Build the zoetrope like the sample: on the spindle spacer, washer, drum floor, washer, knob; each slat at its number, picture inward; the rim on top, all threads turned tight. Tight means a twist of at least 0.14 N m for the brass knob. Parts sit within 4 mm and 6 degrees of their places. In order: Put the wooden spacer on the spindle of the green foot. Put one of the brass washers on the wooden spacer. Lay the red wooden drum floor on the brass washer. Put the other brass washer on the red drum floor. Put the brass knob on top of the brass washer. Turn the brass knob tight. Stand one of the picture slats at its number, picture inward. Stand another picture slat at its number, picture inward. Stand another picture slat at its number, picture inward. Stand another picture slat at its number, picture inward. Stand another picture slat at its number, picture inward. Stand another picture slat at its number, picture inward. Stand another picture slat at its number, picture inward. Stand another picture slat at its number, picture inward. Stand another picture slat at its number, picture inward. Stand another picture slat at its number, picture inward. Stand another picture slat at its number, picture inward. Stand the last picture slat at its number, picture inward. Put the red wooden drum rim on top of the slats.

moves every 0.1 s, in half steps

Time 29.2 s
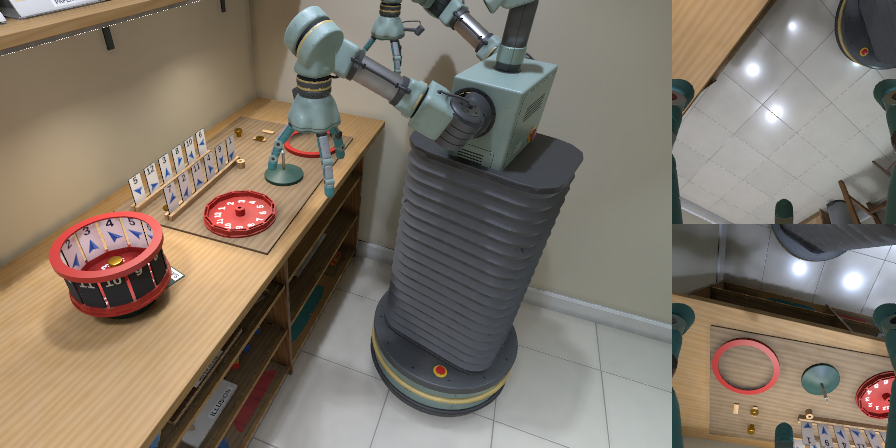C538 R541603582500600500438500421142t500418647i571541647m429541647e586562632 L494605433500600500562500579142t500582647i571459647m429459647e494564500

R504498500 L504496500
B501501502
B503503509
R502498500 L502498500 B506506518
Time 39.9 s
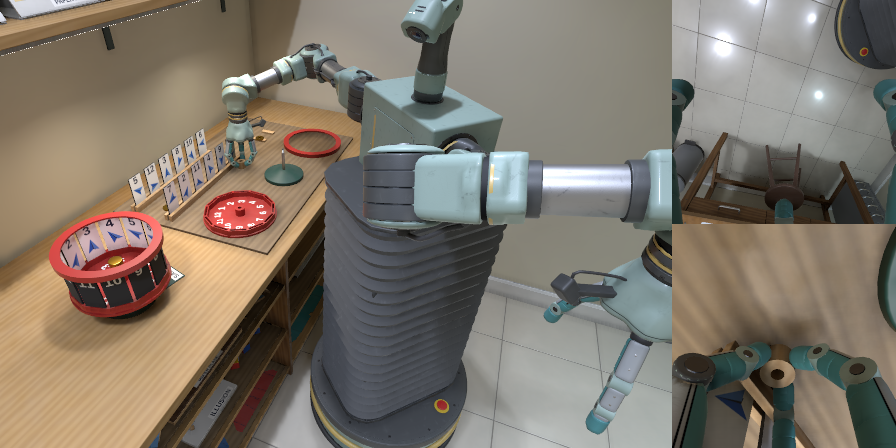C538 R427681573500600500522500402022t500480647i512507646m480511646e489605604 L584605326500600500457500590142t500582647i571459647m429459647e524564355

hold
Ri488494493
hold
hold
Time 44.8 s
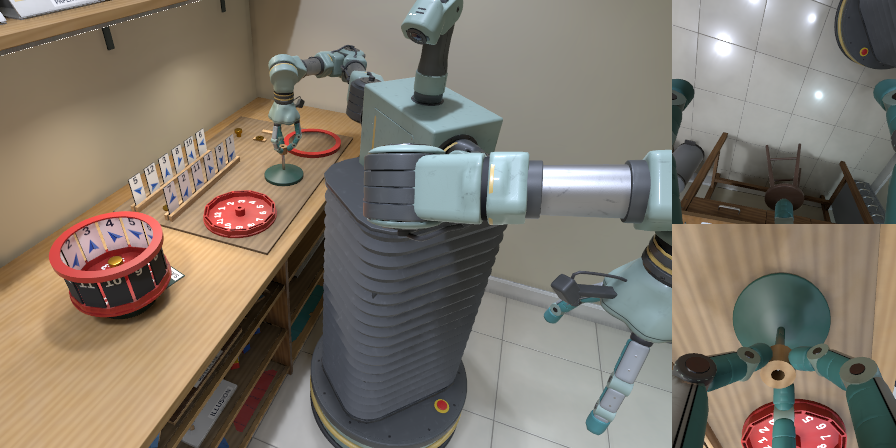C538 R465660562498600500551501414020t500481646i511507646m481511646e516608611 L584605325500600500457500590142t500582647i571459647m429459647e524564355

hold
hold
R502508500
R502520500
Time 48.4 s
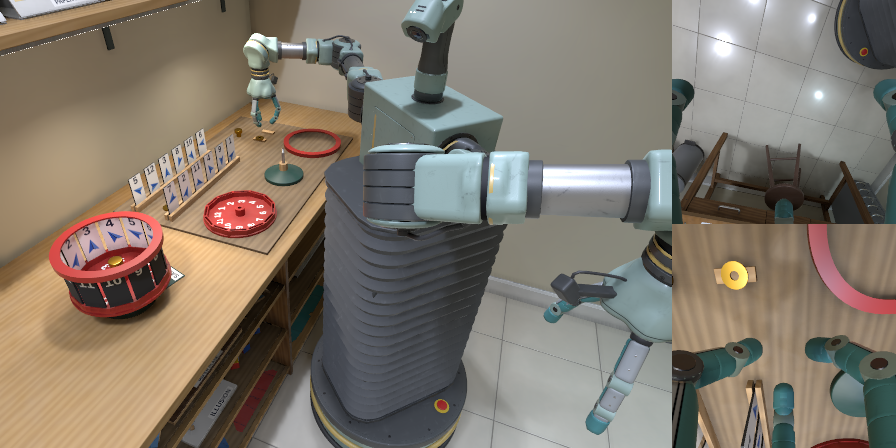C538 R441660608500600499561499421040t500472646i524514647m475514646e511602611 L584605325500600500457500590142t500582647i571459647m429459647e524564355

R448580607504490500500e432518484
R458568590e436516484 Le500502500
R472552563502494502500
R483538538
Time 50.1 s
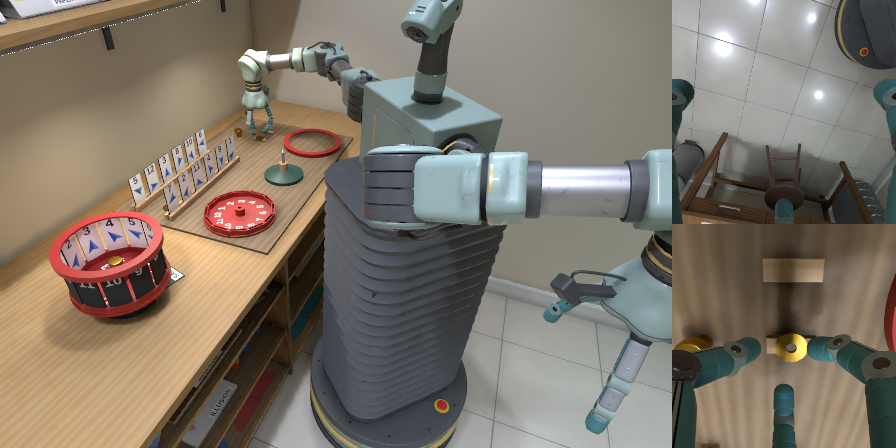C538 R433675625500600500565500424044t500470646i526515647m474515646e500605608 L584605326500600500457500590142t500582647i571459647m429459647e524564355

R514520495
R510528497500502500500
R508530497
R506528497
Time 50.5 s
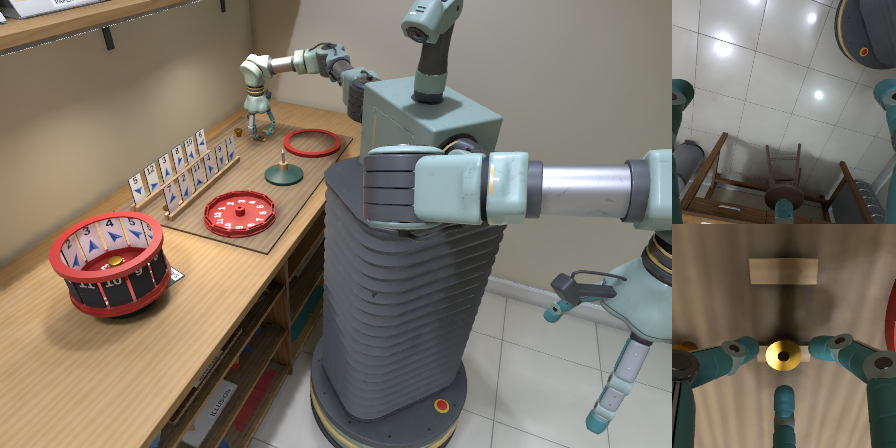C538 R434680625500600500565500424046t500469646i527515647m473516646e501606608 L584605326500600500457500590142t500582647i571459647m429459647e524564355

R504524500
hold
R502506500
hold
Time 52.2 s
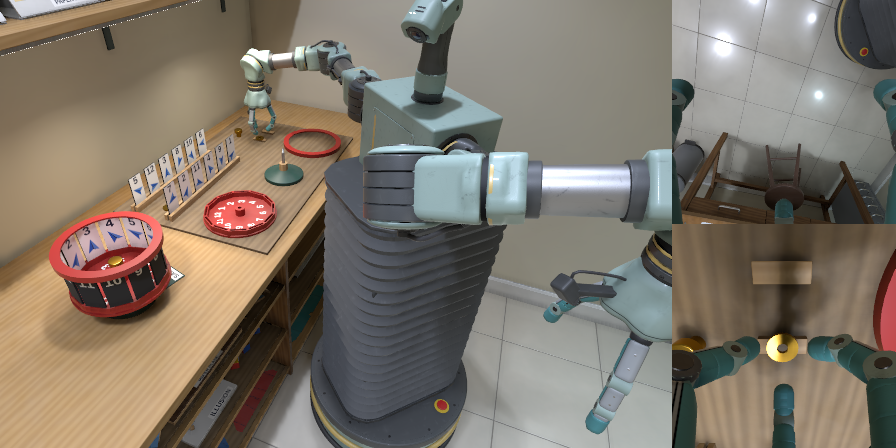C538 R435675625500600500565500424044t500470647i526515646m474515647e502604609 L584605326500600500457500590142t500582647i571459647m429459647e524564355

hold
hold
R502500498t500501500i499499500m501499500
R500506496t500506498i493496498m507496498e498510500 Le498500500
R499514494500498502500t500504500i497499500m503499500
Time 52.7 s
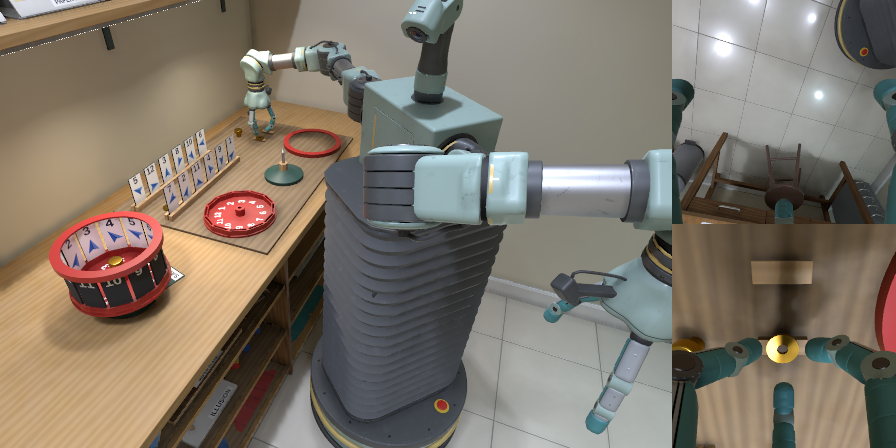C538 R435675625500600500565500424040t500472646i524514646m476514646e502605609 L584605326500600500457500590142t500582647i571459647m429459647e524564355

R499520494t500504499i495497498m505497498
R500524496t500509497i489493495m512493495
R502524498t500502499i497498499m503498499
R502522498t500497502i504502503m496503503
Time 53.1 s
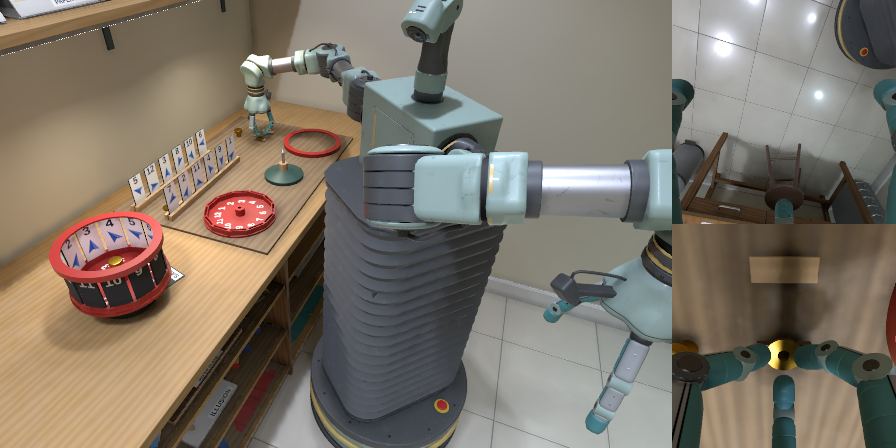C538 R434679625500600500566500424021t500480644i516509643m485509643e502606609 L584605326500600500457500590142t500582647i571459647m429459647e524564355

R502518500i507504504
Rm495503502
R502504500t500499500
hold
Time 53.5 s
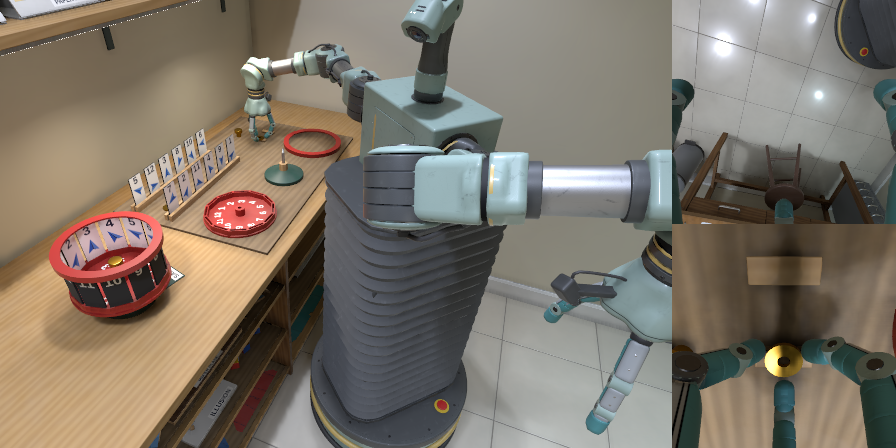C538 R434681625499600500565500424035t500474647i521512646m478513647e501606608 L584605325500600500457500590142t500582647i571459647m429459647e524564355

hold
Ri501502501
Ri502502501
Rt500504500i497499501m504497500
Rt500505500
Rt500505500i496498500m505497500
Rt500505500i495498500m505497500
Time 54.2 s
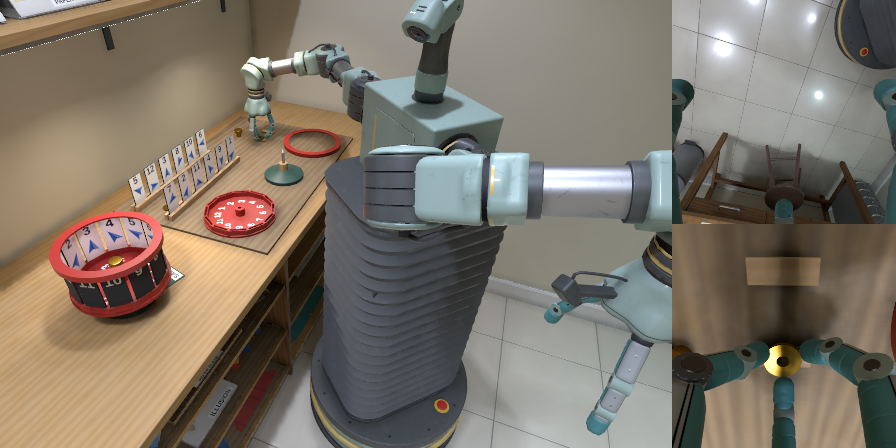C538 R434681625500600500565500424028t500479646i520511647m481511647e501606608 L584605325500600500457500590142t500582647i571459647m429459647e524564355

Rt500505500i495498500m505497500
Rt500499500i496498500m500500499
Rt500501500i499499500m502498499
Rt500505498i495497498m507496497
Rt500507497i493496496m509495496
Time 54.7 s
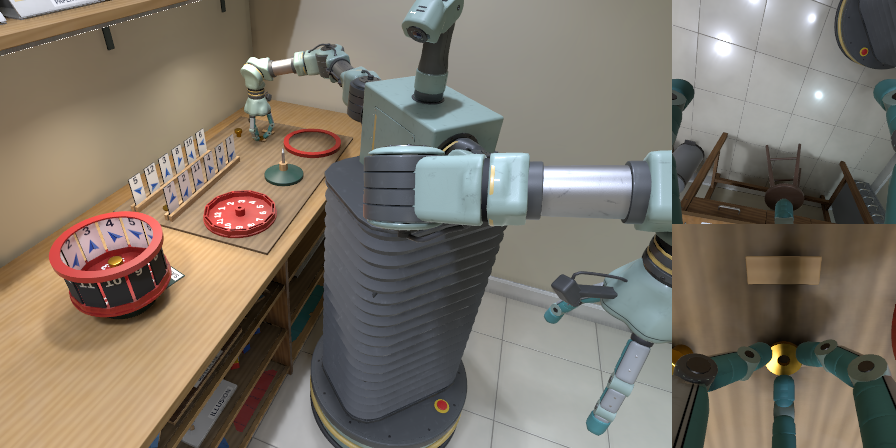C538 R434681625500600500565500424022t500481647i517510647m484509647e501606608 L584605325500600500457500590142t500582647i571459647m429459647e524564355

hold
R502500500i494497497m506496497
R502490500t500504499i493496497m507496497
R506476495t500505498i492496496m508495496
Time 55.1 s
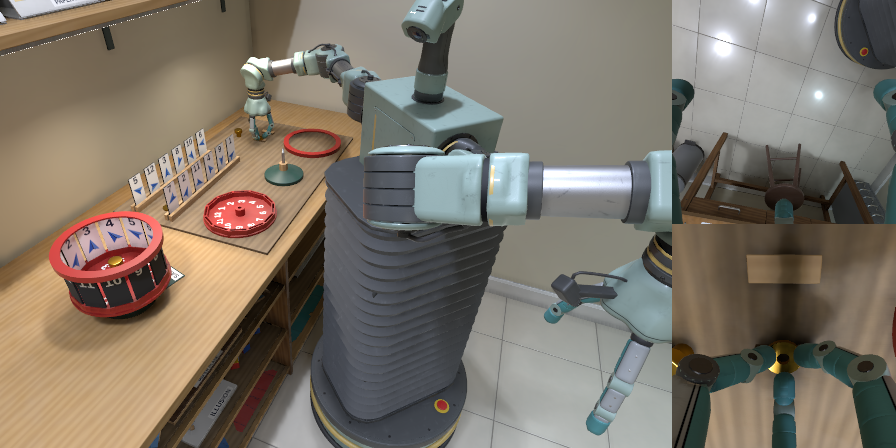C538 R434681624499600500565500424017t500484645i515509645m486508646e501606608 L584605325500600500457500590142t500582647i571459647m429459647e524564355

R514460477500496500500t500506498i491495496m509495496
R526444453502492500500
R539428422502486500500e553484513
R551414397500482500500e560484515
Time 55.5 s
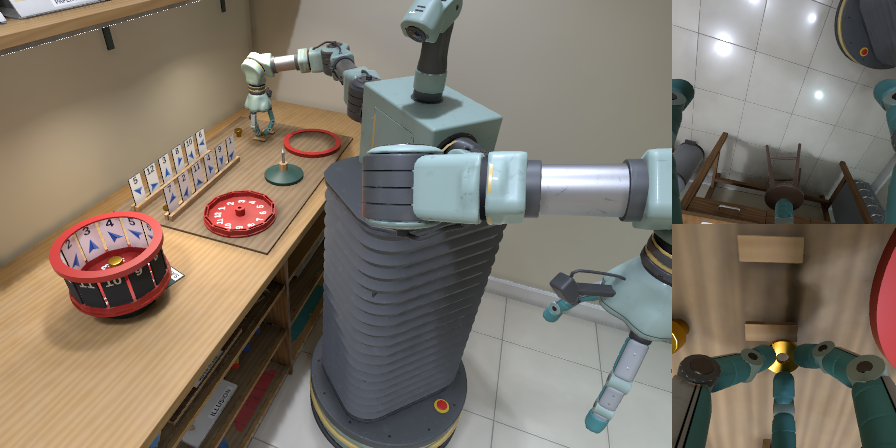C538 R437674619499600500568501427017t500484646i515509646m487507646e506605610 L584604326500600500457500590142t500582647i571459647m429459647e524564355

R559408378500480500500e559486513
R566410365500478500500
R571422357500478500500
R574438348500476498500
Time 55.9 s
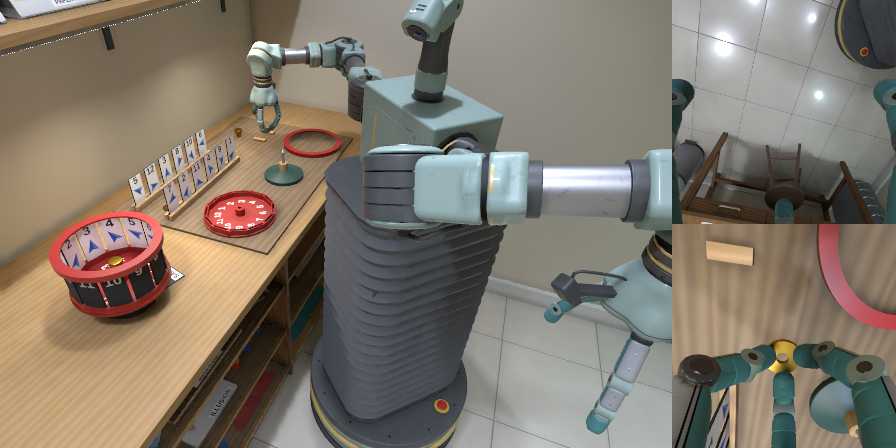C538 R444662601499600501575501434017t500484646i515508646m487507646e516602611 L584604326500600500457500590142t500582647i571459647m429459647e524564355

R578458344500476498500e512496501
R578474344498476498500e498506500
R573488357498480498500e482514498
R563494376498482498500e470514497
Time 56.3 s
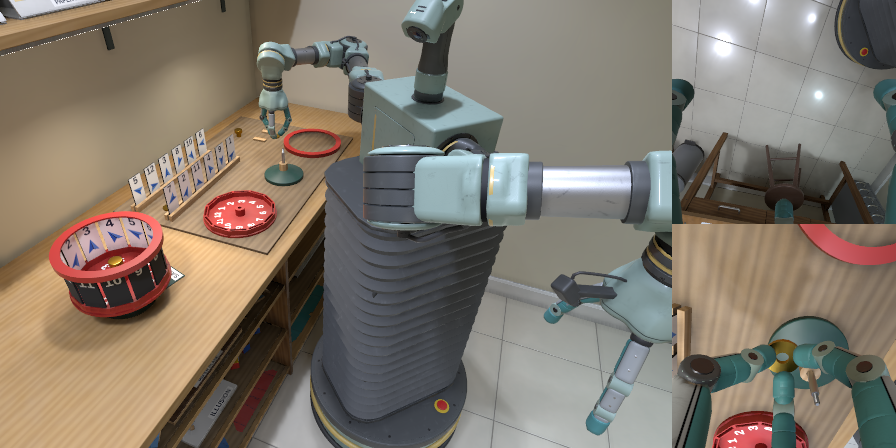C538 R457656575499600501583501445017t500484646i515509646m487507646e517602611 L584605325500600500457500590142t500582647i571459647m429459647e524564355

R547498405498486498500
R534498433498490498500
R521498462
hold
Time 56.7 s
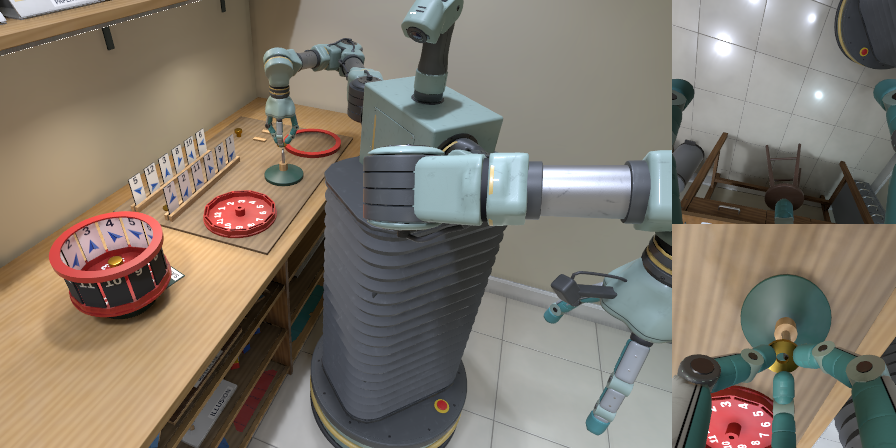C538 R463656562500600501587501450017t500484646i515509646m487507646e513603611 L584605325500600500457500590142t500582647i571459647m429459647e524564355

hold
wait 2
R502498500
R502500498
R504504498
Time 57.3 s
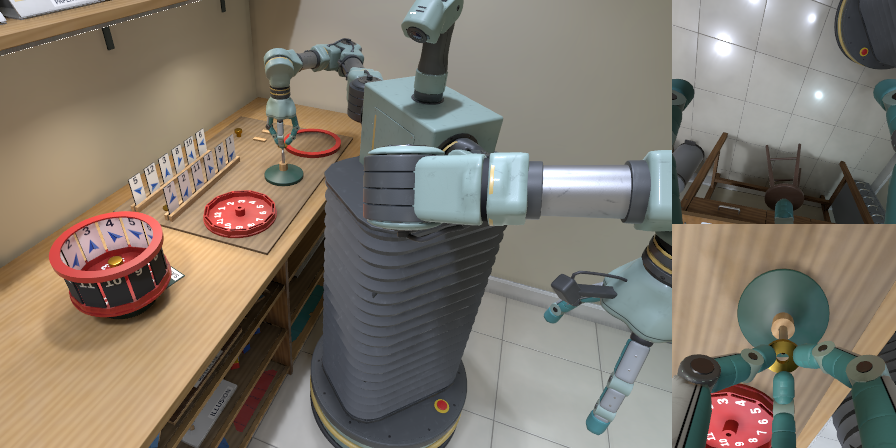C538 R463656561500600500587500451017t500484646i515508646m487507646e513603611 L584605325500600500457500590142t500582647i571459647m429459647e524564355

R504508498500500502500
R504510498
R504510498
R502512500
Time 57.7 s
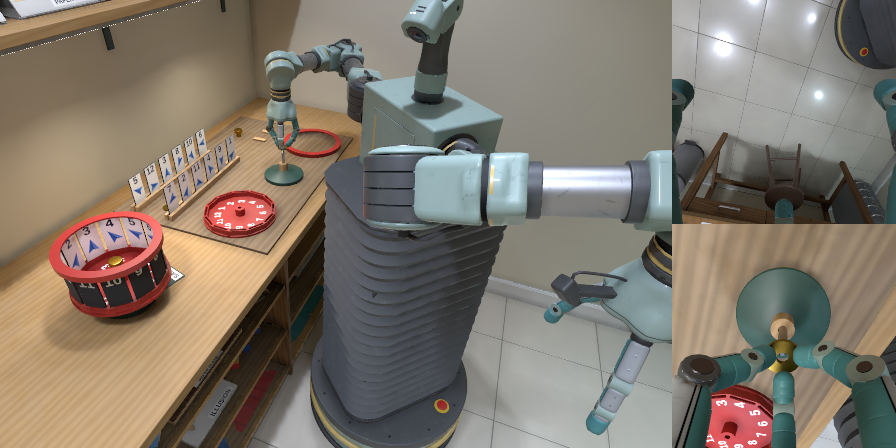C538 R464657560499600500587501451017t500484646i515508646m487507646e513604611 L584605325500600500457500590142t500582647i571459647m429459647e524564355

R502512500
R502512500
R502512500
R502512500
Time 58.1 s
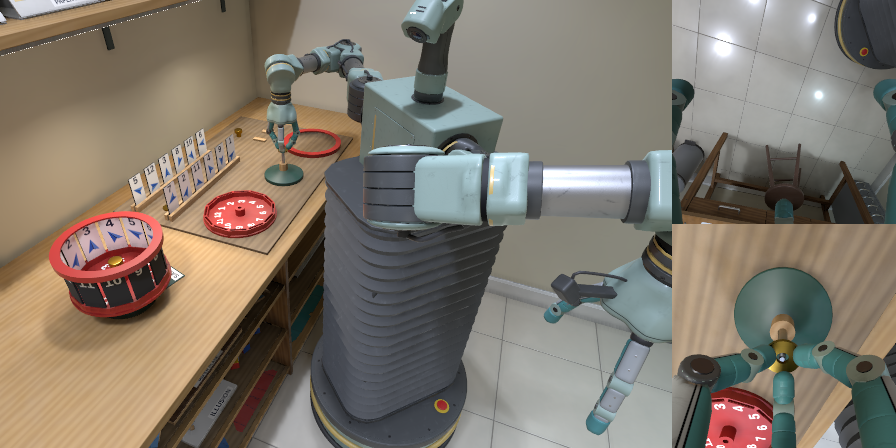C538 R464659560499600500587501451017t500484646i515508646m487507646e513604611 L584605325500600500457500590142t500582647i571459647m429459647e524564355

R502512502
R502510502
hold
R502502500
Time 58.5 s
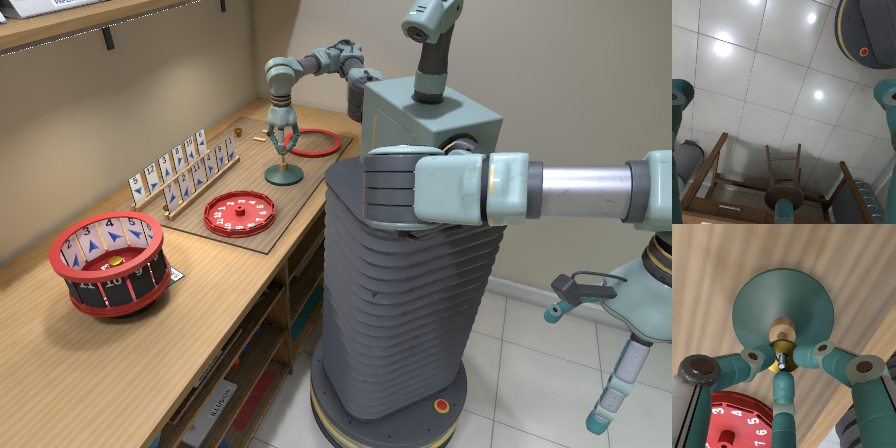C538 R464662561499600500587501451017t500484646i515508646m487507646e513604611 L584605325500600500457500590142t500582647i571459647m429459647e524564355

hold
hold
hold
R502508500
R502518500
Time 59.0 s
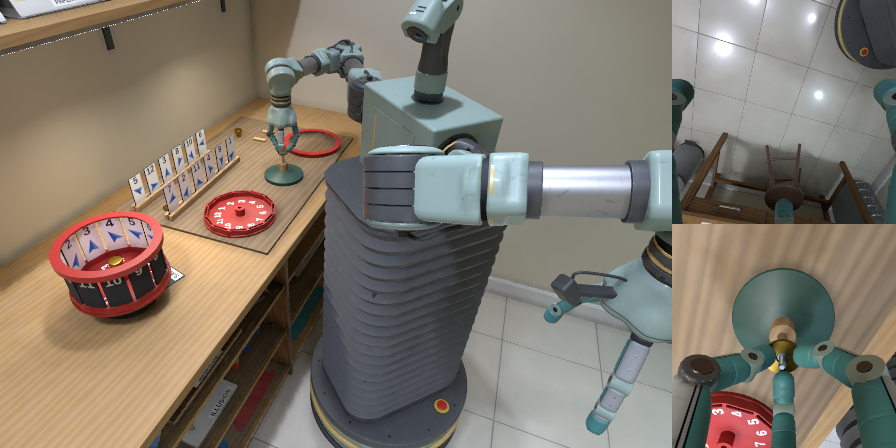C538 R464662560499600500587501451017t500484646i515508646m487507646e513604611 L584605325500600500457500590142t500582647i571459647m429459647e524564355

R502534500
R502542502
R502540502
R502530502e498512498
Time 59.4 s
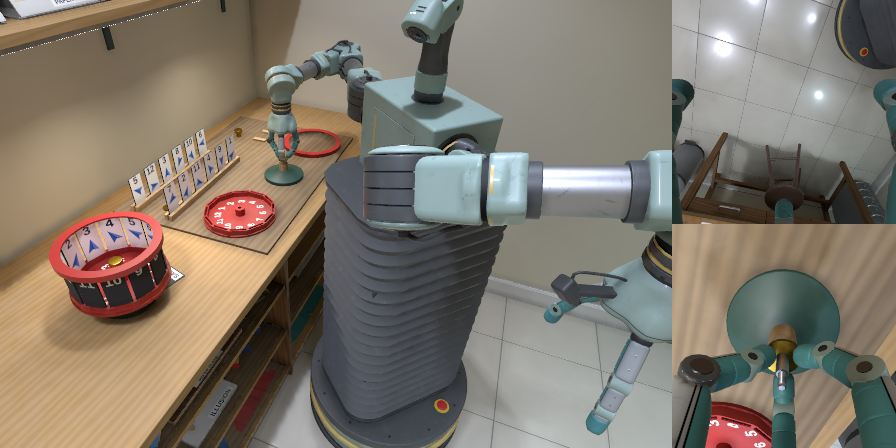C538 R464668561500600500587501450016t500484646i515509646m487507646e513604611 L584605325500600500457500590142t500582647i571459647m429459647e524564355

R502518500e498510500
hold
hold
hold
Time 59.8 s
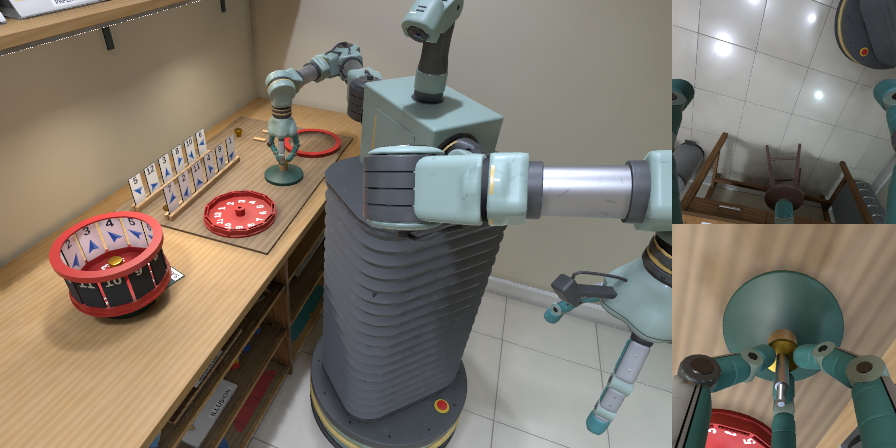C538 R464671561499600500587501451016t500484646i515509646m487507646e513606611 L584605325500600500457500590142t500582647i571459647m429459647e524564355

Rt500506497i493495496m508496496
Ri492495496m509495495
Rt500507497
Rt500503498i495497497m505498497
R502496502t500495500i503501500m496503500
R502486502t500490501i509505501m490506501
R502470502t500489501i510506501m489507501
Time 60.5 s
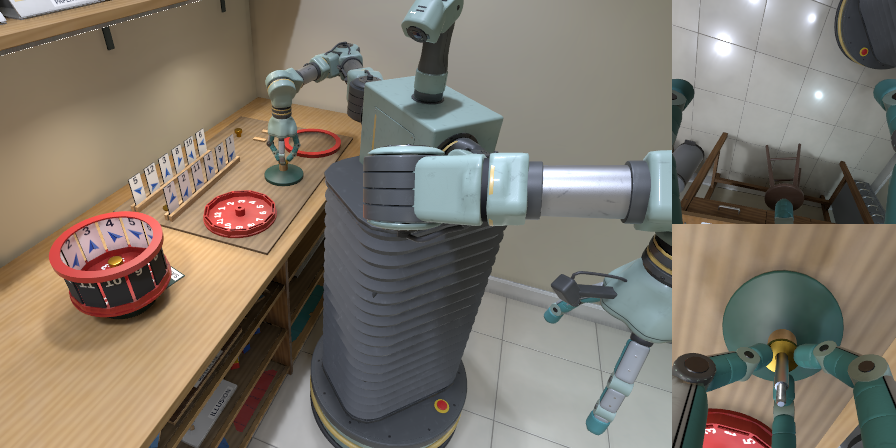C538 R464670561499600500587501451024t500479646i517510646m484509646e513606611 L584605325500600500457500590142t500582647i571459647m429459647e524564355

R502444500i507504501
R502422496500498500500t500498500m497502500
R494414482500496500500
R485420463500490500500
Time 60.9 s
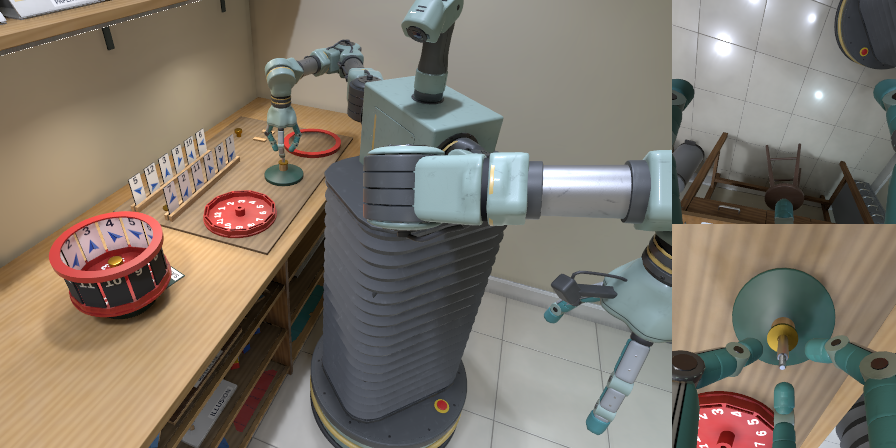C538 R464662560499600500587501451039t500472647i524514646m476514646e512604611 L584605325500600500457500590142t500582647i571459647m429459647e524564355

R471444430500482500500
R457468402500474500500
R444490375500468498500
R436506357500464498500
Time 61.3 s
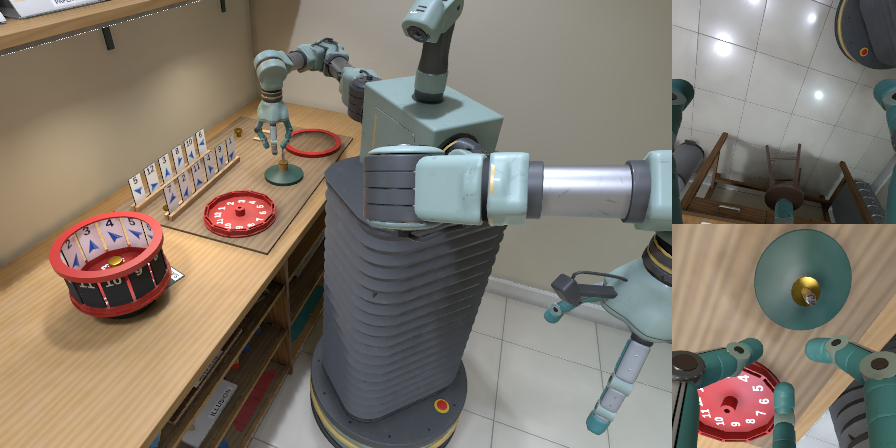C538 R457654547499600500592501462039t500473647i524514646m476514646e494602606 L584605325500600500457500590142t500582647i571459647m429459647e524564355

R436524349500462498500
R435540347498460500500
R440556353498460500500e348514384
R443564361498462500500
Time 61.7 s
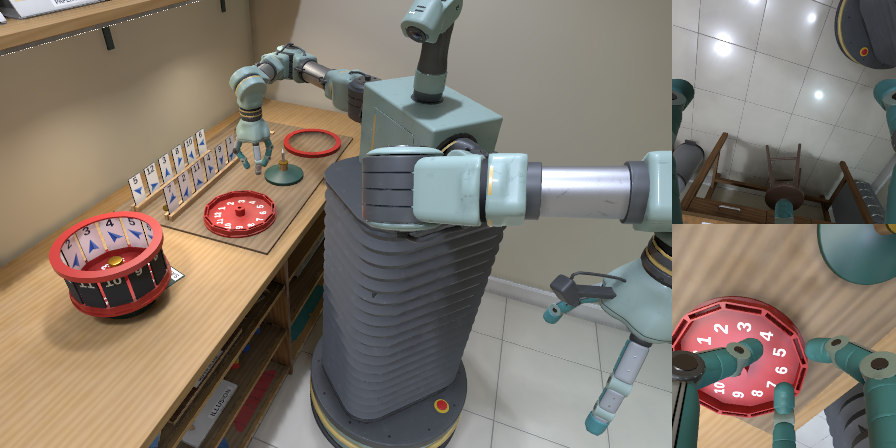C538 R448658527500600501598500479039t500473647i524514646m476514646e467604591 L583605325500600500457500590142t500582647i571459647m429459647e524564355

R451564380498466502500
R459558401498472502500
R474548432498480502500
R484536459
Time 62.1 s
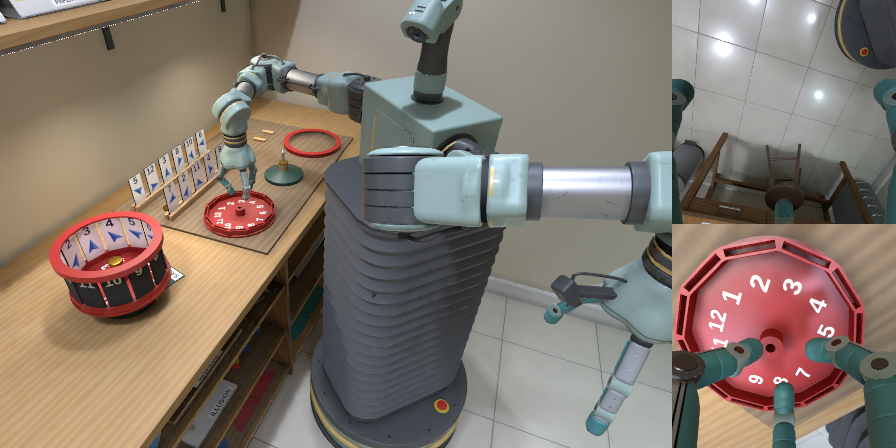C538 R439669507500600500600500498039t500473647i524514646m476514646e452607576 L584605325500600500457500590142t500582647i571459647m429459647e524564355

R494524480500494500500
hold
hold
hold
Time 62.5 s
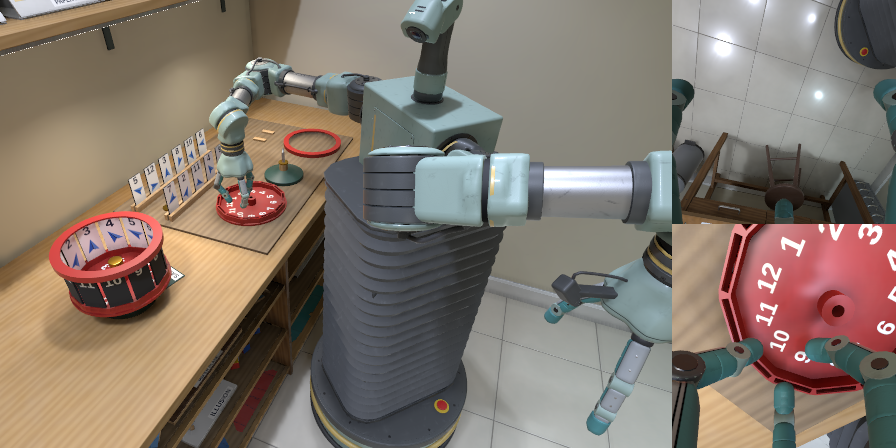C538 R438672504500600500600500501039t500473647i524514646m476514646e450609573 L584605325500600500457500590142t500582647i571459647m429459647e524564355

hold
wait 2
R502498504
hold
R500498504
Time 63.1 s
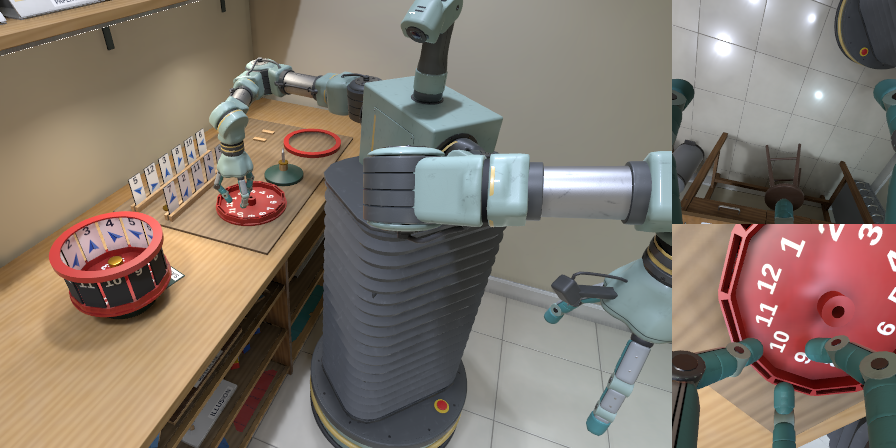C538 R438672504500600500600500501039t500473647i524514646m476514646e451609573 L584605325500600500457500590142t500582647i571459647m429459647e524564355

hold
hold
hold
R507494511498496500500t500503500i498499500m502498500
R512490523498490500500t500504499i496498499m504498499
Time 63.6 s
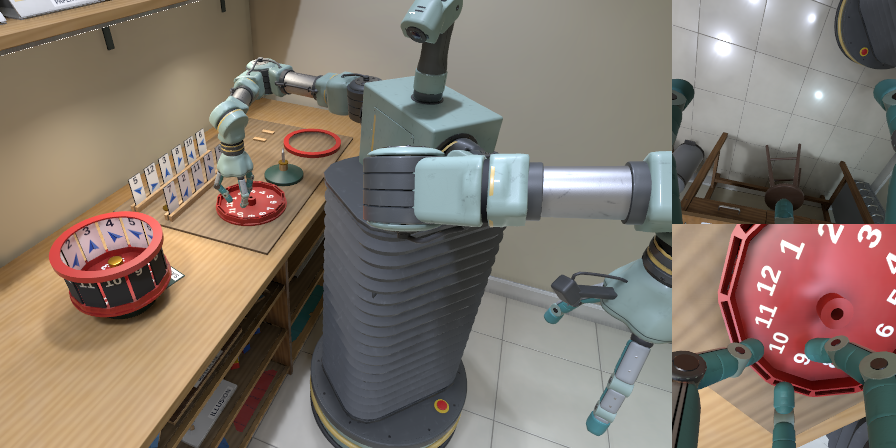C538 R438672505500600500600500502037t500474647i523513646m477513646e451609574 L584605325500600500457500590142t500582647i571459647m429459647e524564355

R520486542498484502500t500502500i498499500m502499500
R525484556500478502500t500503499i497498499m503498499
R525488556500480502500t500499501i500500501m500500501
R523494548500482500500
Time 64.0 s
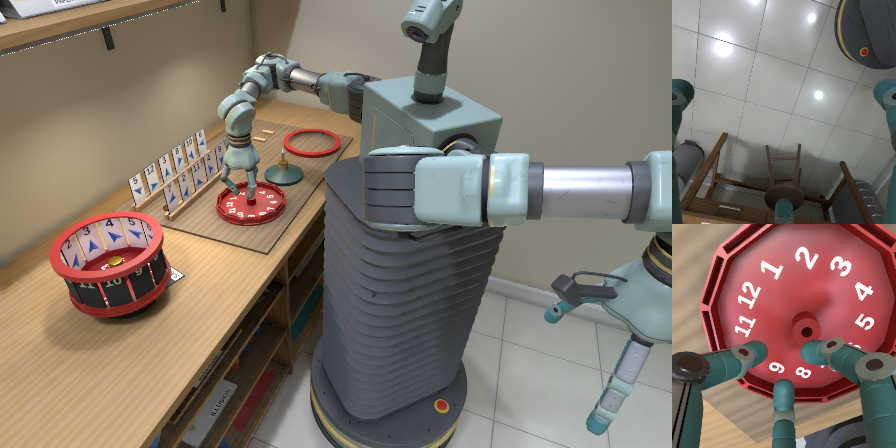C538 R441670512499600500599501511031t500476646i521512646m480512646e456607581 L584605325500600500457500590142t500582647i571459647m429459647e524564355

R517504537500486500500
R515510529500490500500
R510510519500492500500
hold
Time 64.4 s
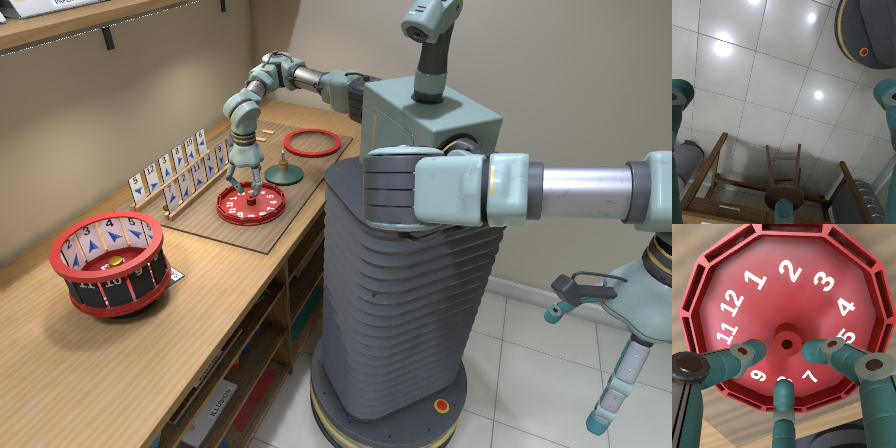C538 R443672517499600499598501518034t500475647i521513647m479512647e461607585 L584605325500600500457500590142t500582647i571459647m429459647e524564355

hold
hold
hold
R502504502
R500512504502502500500
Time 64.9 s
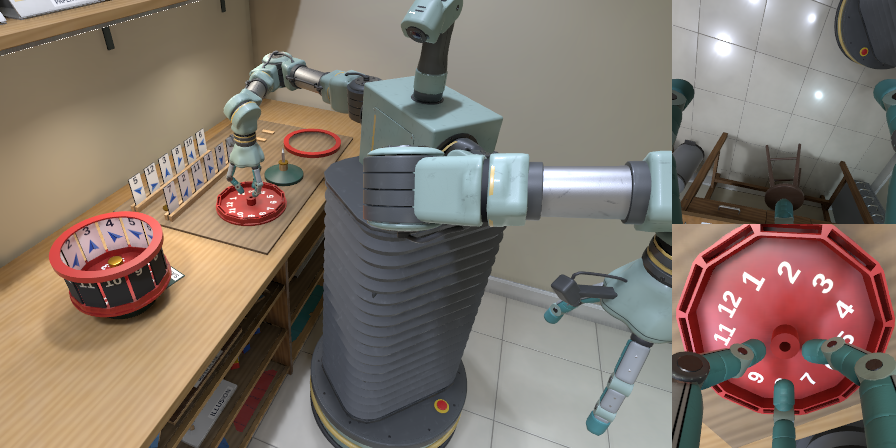C538 R443672517500600499598501519034t500475647i521513647m479512647e461607586 L584605325500600500457500590142t500582647i571459647m429459647e524564355

R501522506
R500528504
R502532504
R502532502
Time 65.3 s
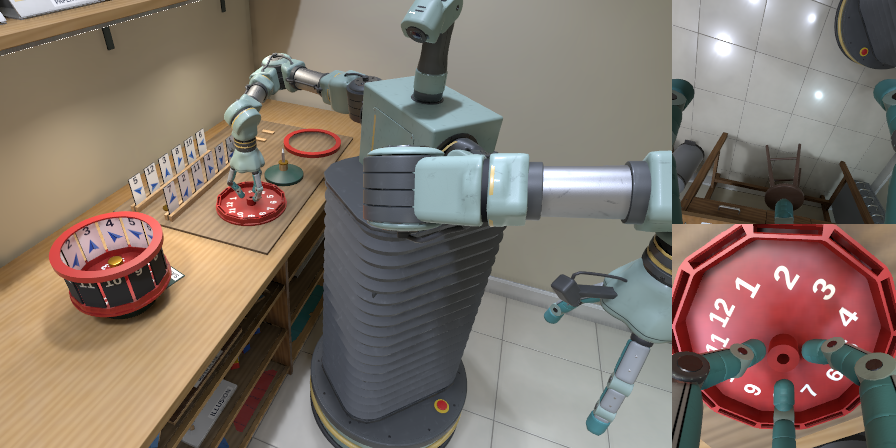C538 R443677518500600500598500518034t500475647i521513647m479512647e461608585 L584605325500600500457500590142t500582647i571459647m429459647e524564355

R502530502
R500524502
hold
R502506500
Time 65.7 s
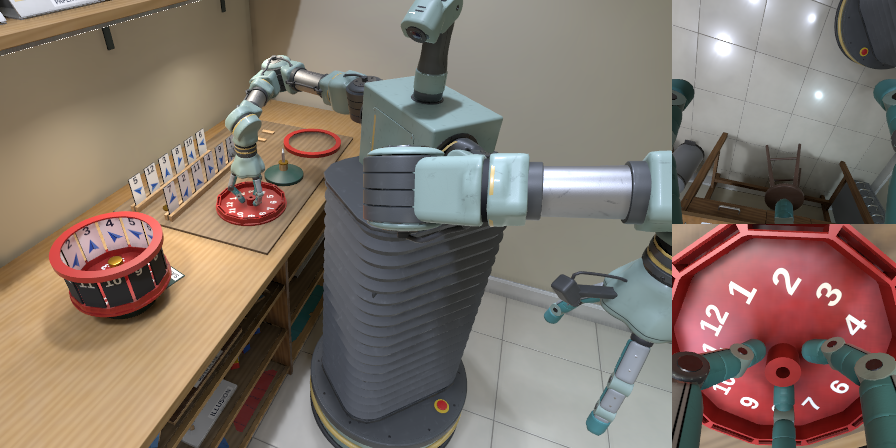C538 R443681518500600500598500518034t500475647i521513647m479512647e461610585 L584605325500600500457500590142t500582647i571459647m429459647e524564355

hold
hold
hold
R502498502t500505500i496497500m504497500
Rt500506500i495497500m505497500
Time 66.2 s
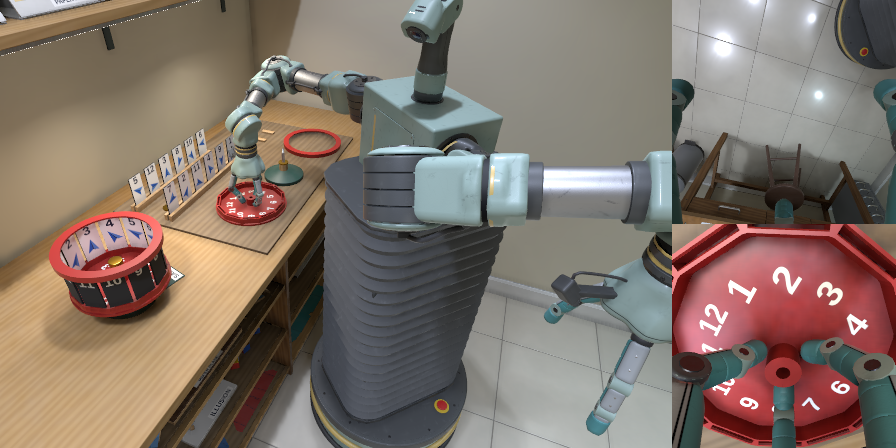C538 R443681518500600500598500518032t500476647i521512647m479512647e461610585 L584605325500600500457500590142t500582647i571459647m429459647e524564355

Rt500506500i495497500m505497500
Rt500501499i495497499m505497499
Ri497498499m501500499
Rt500512495i487493493m513492493
Rt500522489i476487484m525486484
Rt500522489i475486483m526485483
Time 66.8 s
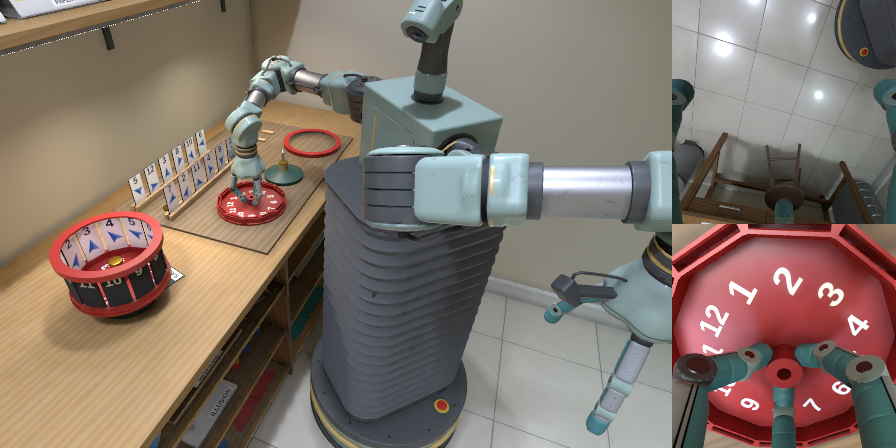C538 R443681518500600500598500518022t500481646i516509647m483509647e461610585 L584605325500600500457500590142t500582647i571459647m429459647e524564355

Rt500519491i477486486m524486485
hold
Ri477486485
R502488500
R502478502
R505460508500496500500
R507440515500494500500
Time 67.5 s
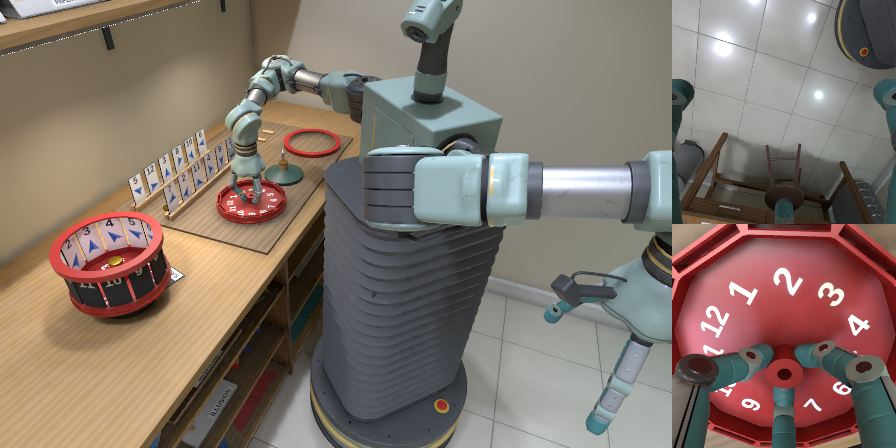C538 R443680518500600500598500518021t500482646i515509646m484509646e461609586 L584605325500600500457500590142t500582647i571459647m429459647e524564355

R512416525500488500500
R517396537500484500500t500520490i476486484m525485484
R525384550500480498500t500522488i473484481m528484481
R530382561500476498500t500525486i470483478m531482478
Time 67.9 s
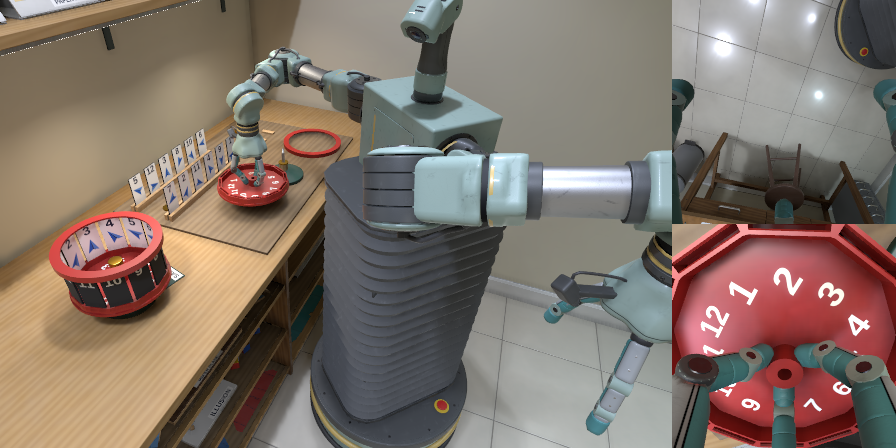C538 R445665523500600500597500526020t500482646i515509646m484509646e466604590 L584605325500600500457500590142t500582647i571459647m429459647e524564355

R540394581500474498500t500526485i469482476m532481476
R547412598500474500500
R555438613500474500500
R558462621500474500500e635512570
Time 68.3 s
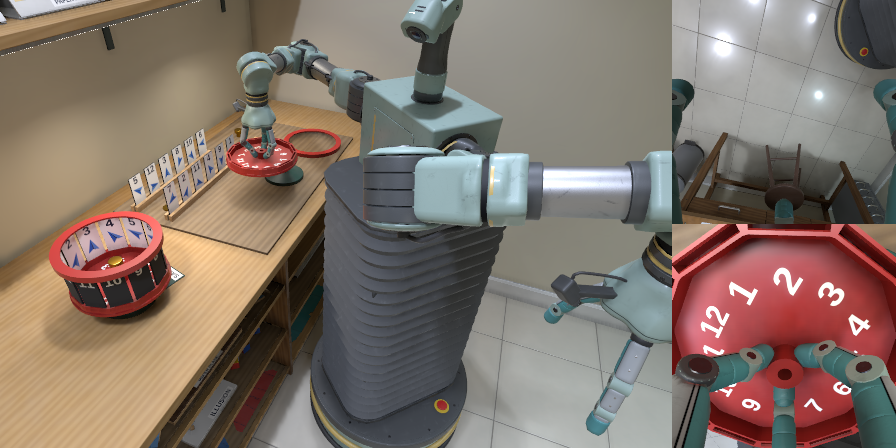C538 R452650537500600500592500539020t500482646i515509646m484509646e481602601 L584605325500600500457500590142t500582647i571459647m429459647e524564355

R560480621500476500500e642516559
R557494613500478500500e639516547
R547506596500482500500e617514531
R537518575502486498500
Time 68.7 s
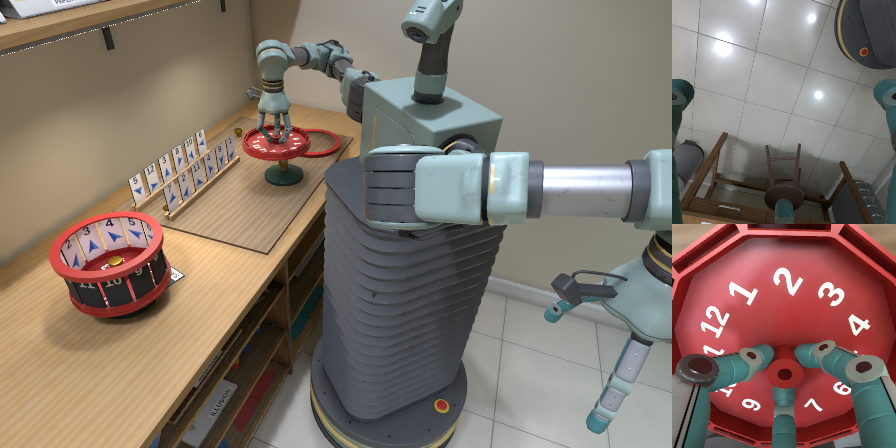C538 R460649555500600499587501550020t500482646i515509646m484509646e504604609 L584604326500600500457500590142t500582647i571459647m429459647e524564355

R525524548
R515524527502494500500
R507516511
R504508504
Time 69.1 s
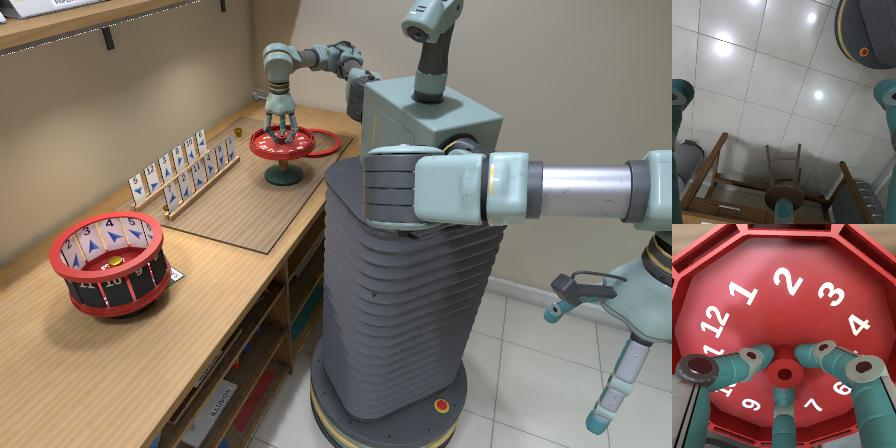C538 R463653561500600500585500553020t500482646i515509646m484509646e512605611 L584605325500600500457500590142t500582647i571459647m429459647e524564355

hold
hold
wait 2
R502500500
R502502498
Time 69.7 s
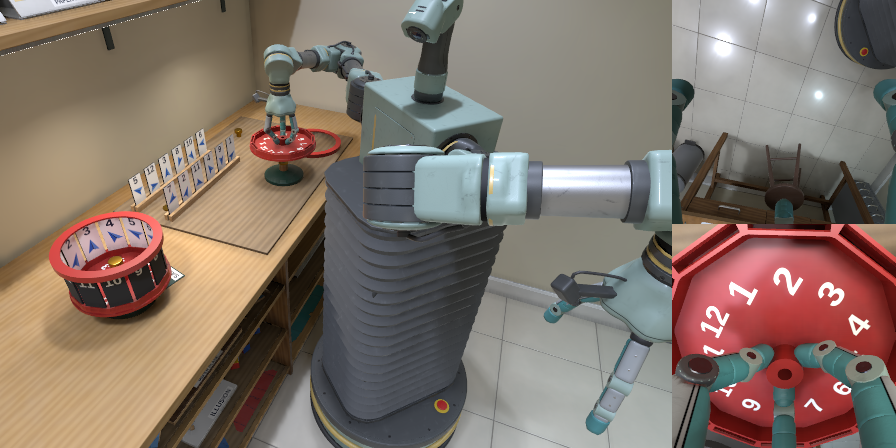C538 R463653561500600500585500553020t500482646i515509646m484509646e512605611 L584605325500600500457500590142t500582647i571459647m429459647e524564355

R502506498498500502500
R504508498
R504510498
R502510500
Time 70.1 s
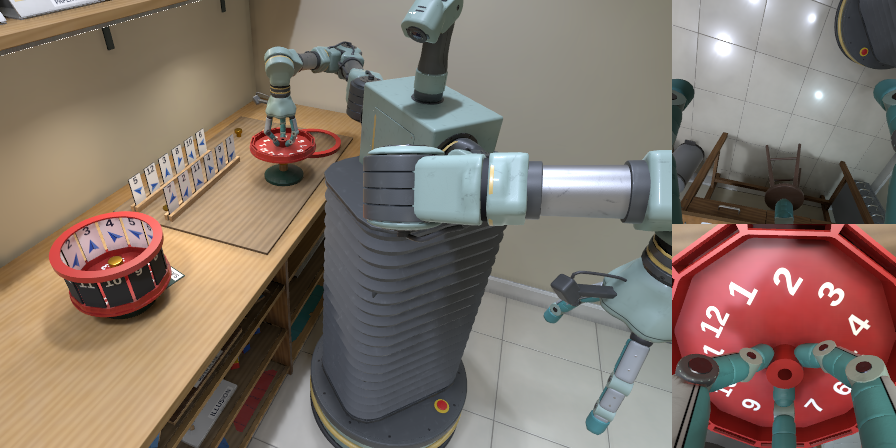C538 R463655561500600500585501553020t500482646i515509646m484509646e513606611 L584605325500600500457500590142t500582647i571459647m429459647e524564355

R502510500
R502510500
R502510500
R502510500
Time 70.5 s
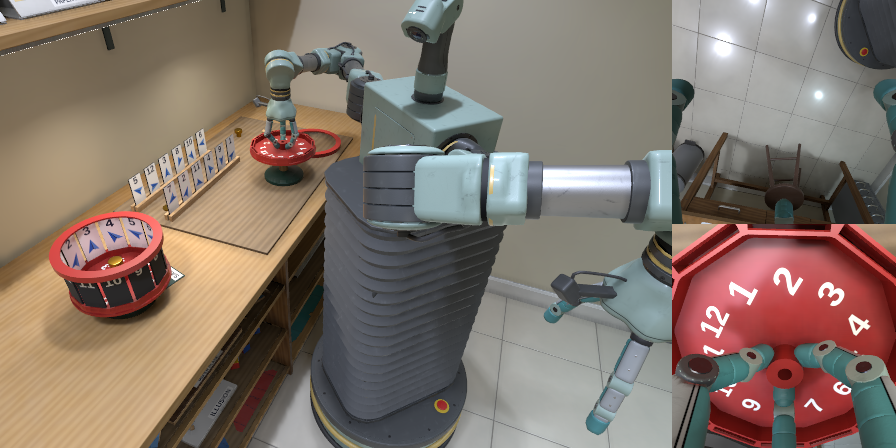C538 R463657561499600499585501553020t500482646i515509646m484509646e513606611 L584605325500600500457500590142t500582647i571459647m429459647e524564355

R502510500
R502510500
R502510500t500525486i468483476
R502508500
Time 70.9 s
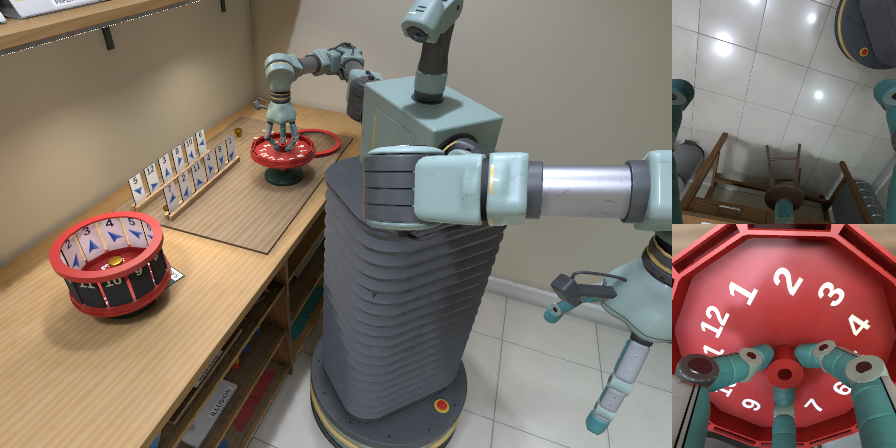C538 R463659561499600499585501553020t500482646i515509646m484509646e513606611 L584605325500600500457500590142t500582647i571459647m429459647e524564355

hold
hold
R504498500
hold
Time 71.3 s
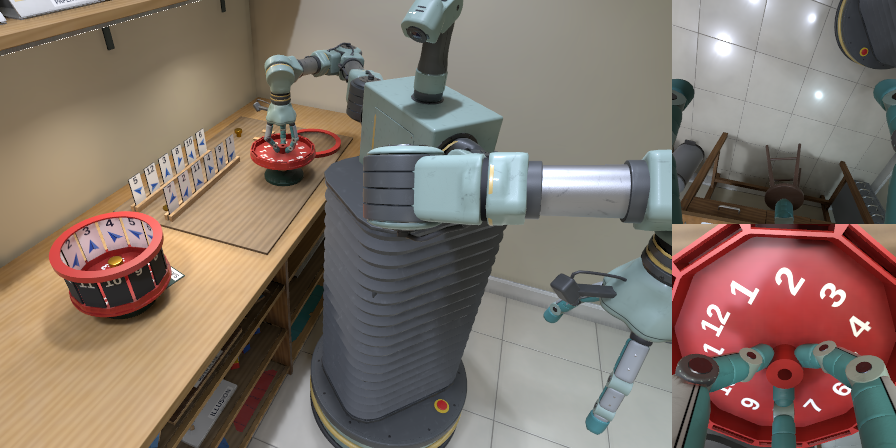C538 R463660561499600499585501553020t500482646i515509646m484509646e513607611 L584605325500600500457500590142t500582647i571459647m429459647e524564355

hold
hold
R504506500
R504516500
